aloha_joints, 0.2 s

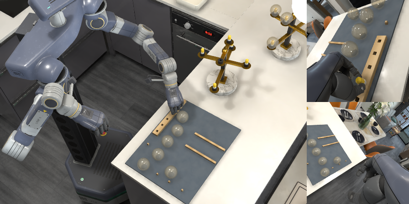R joints 91 90 -36 107 101 -105 12, 343 -373 411, 0 0 -100, 99 15 0, 24, tips 15 20 125, 15 74 126, 6 44 75, -10 40 66, -21 40 59. L joints 33 46 -76 86 55 -62 -17, 499 21 43, 0 0 -100, -51 86 0, 3, tips 15 -34 124, 16 -59 125, 6 -44 67, -10 -40 59, -21 -40 54. Torso joints 703. Base. Camera 863 -1020 1614, -24 55 -80, 95 31 -8
[0.576, 0.809, -1.321, 1.501, 0.962, -1.077, -0.303, 0.03, 0.015, -0.034, 0.124, 0.016, -0.059, 0.125, 0.006, -0.044, 0.067, -0.010, -0.040, 0.059, -0.021, -0.040, 0.054, 1.580, 1.570, -0.624, 1.875, 1.757, -1.835, 0.214, 0.25, 0.015, 0.020, 0.125, 0.015, 0.074, 0.126, 0.006, 0.044, 0.075, -0.010, 0.040, 0.066, -0.021, 0.040, 0.059, 0.703, 0.000, 0.000, 0.000]

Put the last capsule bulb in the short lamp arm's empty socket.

[0.575, 0.829, -1.317, 1.515, 0.974, -1.091, -0.288, 0.00, 0.016, -0.048, 0.119, 0.018, -0.046, 0.120, 0.006, -0.044, 0.065, -0.010, -0.041, 0.058, -0.021, -0.040, 0.053, 1.581, 1.568, -0.624, 1.877, 1.756, -1.834, 0.214, 0.25, 0.016, 0.020, 0.124, 0.014, 0.074, 0.126, 0.006, 0.044, 0.075, -0.010, 0.040, 0.066, -0.021, 0.040, 0.059, 0.703, 0.000, 0.000, 0.000]
